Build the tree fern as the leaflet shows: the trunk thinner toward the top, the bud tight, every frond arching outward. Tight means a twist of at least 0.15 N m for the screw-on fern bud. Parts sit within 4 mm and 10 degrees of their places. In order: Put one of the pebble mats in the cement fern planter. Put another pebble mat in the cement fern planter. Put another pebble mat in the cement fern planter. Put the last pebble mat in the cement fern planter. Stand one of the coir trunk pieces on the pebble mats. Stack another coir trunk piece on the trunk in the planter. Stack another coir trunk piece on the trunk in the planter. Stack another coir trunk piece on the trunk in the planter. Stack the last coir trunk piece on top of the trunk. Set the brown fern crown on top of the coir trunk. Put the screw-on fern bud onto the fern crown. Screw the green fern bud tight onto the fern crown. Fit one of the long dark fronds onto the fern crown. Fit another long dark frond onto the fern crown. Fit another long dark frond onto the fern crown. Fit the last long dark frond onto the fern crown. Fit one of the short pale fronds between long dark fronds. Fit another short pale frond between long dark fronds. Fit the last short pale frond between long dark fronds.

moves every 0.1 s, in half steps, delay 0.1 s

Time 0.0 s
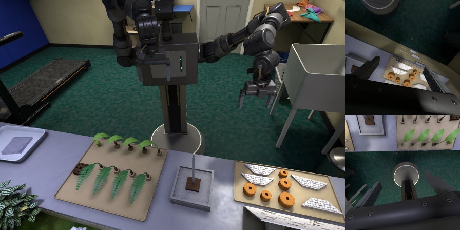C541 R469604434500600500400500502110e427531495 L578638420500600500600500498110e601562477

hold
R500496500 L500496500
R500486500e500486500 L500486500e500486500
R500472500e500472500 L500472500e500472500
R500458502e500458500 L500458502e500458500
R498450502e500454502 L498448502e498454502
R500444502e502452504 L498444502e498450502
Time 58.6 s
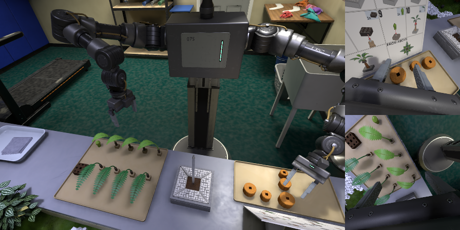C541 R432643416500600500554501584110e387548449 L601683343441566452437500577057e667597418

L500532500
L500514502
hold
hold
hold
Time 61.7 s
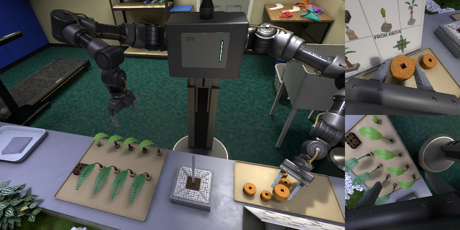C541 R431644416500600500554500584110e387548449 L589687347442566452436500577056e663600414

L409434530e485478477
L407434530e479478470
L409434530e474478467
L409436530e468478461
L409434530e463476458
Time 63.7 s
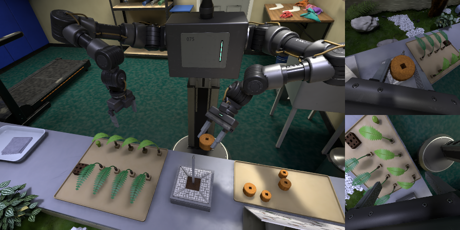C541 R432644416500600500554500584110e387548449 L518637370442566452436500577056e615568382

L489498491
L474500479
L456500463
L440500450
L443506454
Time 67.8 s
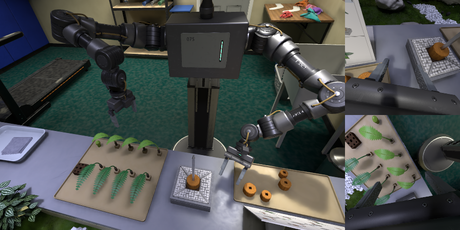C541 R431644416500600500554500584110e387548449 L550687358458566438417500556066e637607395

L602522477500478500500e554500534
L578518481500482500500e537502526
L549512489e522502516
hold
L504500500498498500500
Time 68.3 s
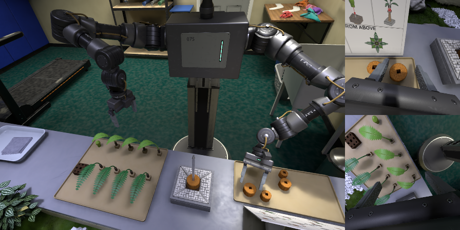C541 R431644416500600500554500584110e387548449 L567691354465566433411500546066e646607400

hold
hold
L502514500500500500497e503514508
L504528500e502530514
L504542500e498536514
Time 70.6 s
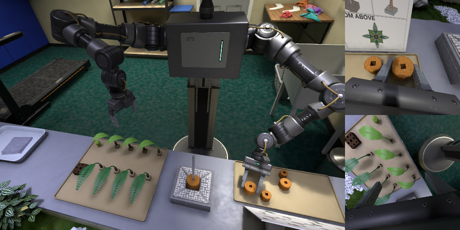C541 R431644416500600500554500584110e387548448 L566697354466565432411500545050e645614403

L426416524500504500500
L424418526e459460458
L424418526
L422416527500502500500
L424418526502504500500e405432438
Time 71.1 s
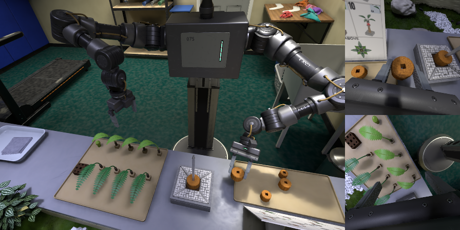C541 R431644416500600500554500584110e387548448 L548675361464565433412500547050e635603392

L424418526
L424416524500502498500
L424416522500502498500
L426416520e324366473
L428418522500500498500e329342499
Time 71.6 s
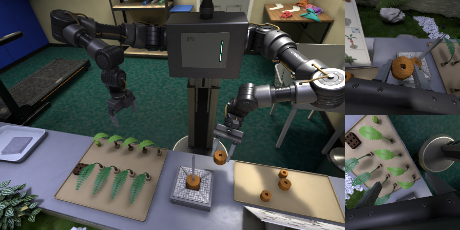C541 R431644416500600500554500584110e387548449 L529654368461565435414499551050e601579379

L430418524500500498500e345338521
L440432521e387374533
L454446517500500498500e423408533
L471468509500502500500e456442525
L488486503
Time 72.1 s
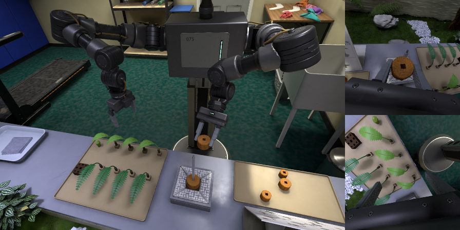C541 R431644416500600500554500584110e387548449 L515638372461565435414500551050e577554384

hold
hold
hold
L486498481
L474498461
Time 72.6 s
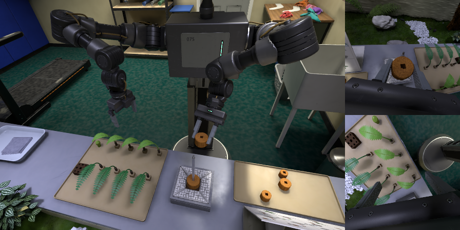C541 R431644416500600500554500584110e387548449 L514637373461565435414500552050e575550385

L465500437
L462502432
L470512449500500500500
L483524474
L493532495
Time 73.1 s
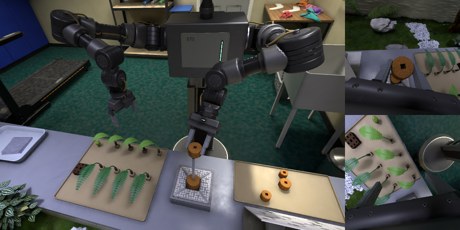C541 R431644416500600500554500584110e387548449 L506638359461565435414500551050e580558382

L498536498e495528494
L500550500e491538493
L502568500e495554490
L500590500e499574490
L500602500e499582492
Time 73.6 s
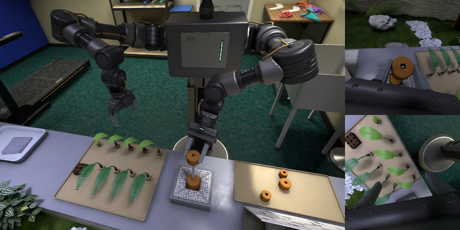C541 R431643416500600500554501584110e387548449 L505650359461565435414500551050e579570380

L500608500e502588496
L500604500e500580498
L500594500e502574502
L500580500e514572500
L500558500e512556503
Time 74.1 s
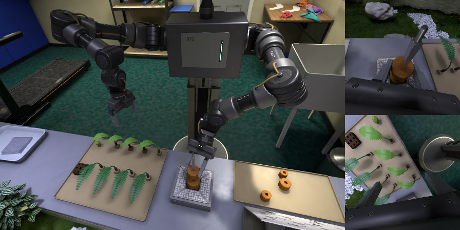C541 R431644416500600500554501584110e387548449 L505675359461565435414500551050e579589380

L500538500
L500518500
hold
hold
hold
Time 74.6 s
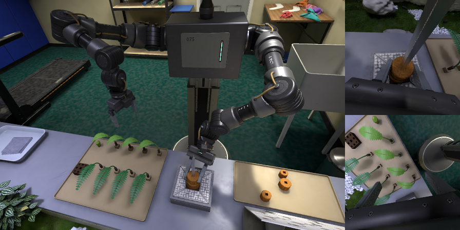C541 R431644416500600500554501584110e387548449 L505682359461565435414500552050e580594380

L500502500502500500510
hold
hold
L500500500
L502498504
L510488519
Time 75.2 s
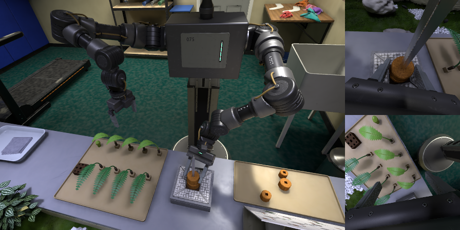C541 R431644416500600500554500584110e387548449 L505682359461565435414500552060e580594380

L522476536
L531456547
L543444546
L569458527
L599488503
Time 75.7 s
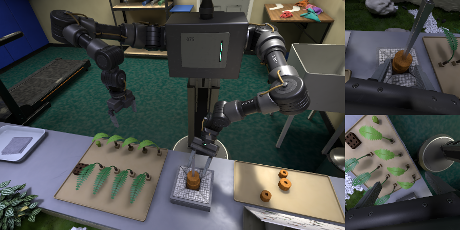C541 R431644416500600500554500584110e387548449 L512673368461565435414500552060e588591379

L616514489e640500507
L619522489e668532526
L618524489e680556547
L618522489e679566569
L616522489498502500500e668564586
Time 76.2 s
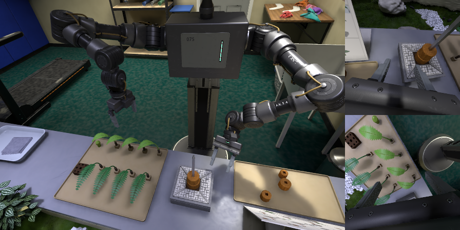C541 R432644416500600500554500584110e387548449 L540677366462566435414500551060e626598387

L616522489e651556596
L617524487e627530591
L617524487
L615524487
L614526490500502502500e581492578
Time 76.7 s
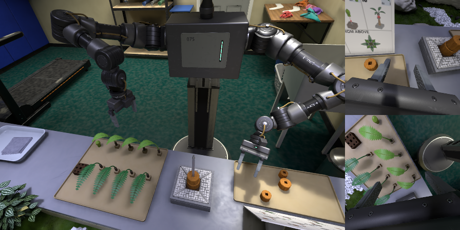C541 R432644416500600500554500584110e387548449 L565682364461566435415500552060e652604404

L616524489e573490576
L616524491
L614524490
L608524490
L585518491
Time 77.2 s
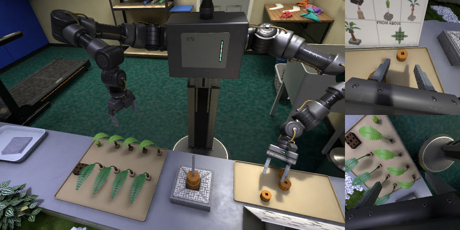C541 R432643416500600500554500584110e387548449 L596689361460565436415500553060e670601424

L562512495500500498500
L532506497
hold
hold
hold
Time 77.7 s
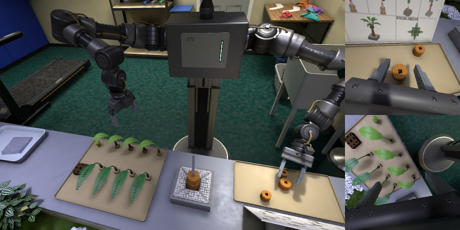C541 R431644416500600500554500584110e387548449 L607691360460565436415500553060e673600427

hold
L500514500500500500497
L500528500
L500542500
L500546500e482524482
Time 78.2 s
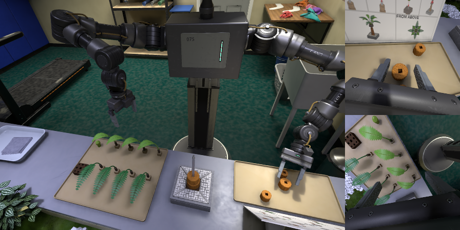C541 R431644416500600500554500584110e387548449 L607694360460565436415500553057e671602426

L500542500e482522482
L500532502
L500518502
hold
L500500500
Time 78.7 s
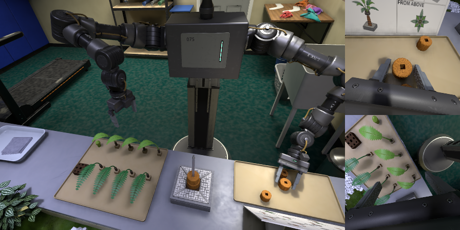C541 R431644416500600500554500584110e387548449 L607702360460565436415500553057e668606423

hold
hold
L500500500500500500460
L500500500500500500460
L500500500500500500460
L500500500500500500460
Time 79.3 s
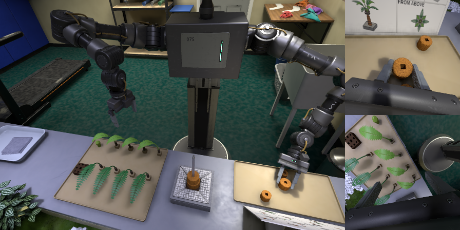C541 R431644416500600500554500584110e387548449 L607702360460565436415500553045e668606423

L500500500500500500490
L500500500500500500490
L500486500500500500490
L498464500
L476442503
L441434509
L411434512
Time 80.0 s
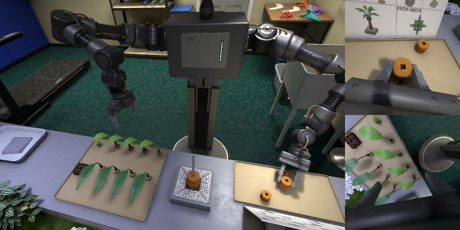C541 R432644416500600500554500584110e387548449 L604695360460565436415500553044e670602424

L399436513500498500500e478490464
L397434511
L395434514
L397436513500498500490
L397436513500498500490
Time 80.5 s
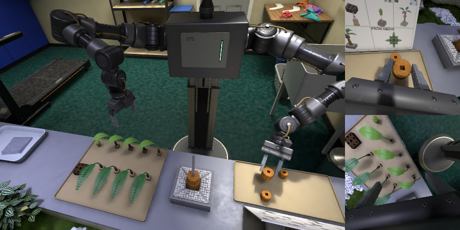C541 R431644416500600500554500584110e387548448 L580679363461565435414501552044e663600414

L395436514500498502490e431478423
L397436513
L399438513502498500500
L403440513
L409444512e320376397
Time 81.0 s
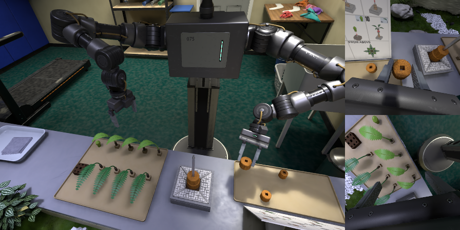C541 R432644416500600500554501584110e387548448 L555663367461565435414499550044e640590392

L413448512500498498500e283356415
L417446509
L414444507500496496500
L408440508
L404438509500494498500
